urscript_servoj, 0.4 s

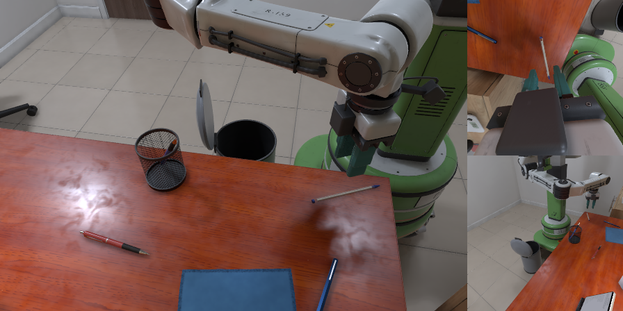R joints -64 80 -89 93 -100 92 -50, 148 454 854, 0 0 -100, 43 -90 0, 34. Torso joints 340. Camera 245 859 1278, 17 -66 -73, -98 -21 -4
servoj([-1.1096, 1.3896, -1.5462, 1.6151, -1.7539, 1.6050, -0.8708])
rq_move(164)
set_torso([0.340])

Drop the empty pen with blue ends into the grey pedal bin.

servoj([-1.1106, 1.3981, -1.5404, 1.6177, -1.7454, 1.6115, -0.8678])
set_torso([0.305])
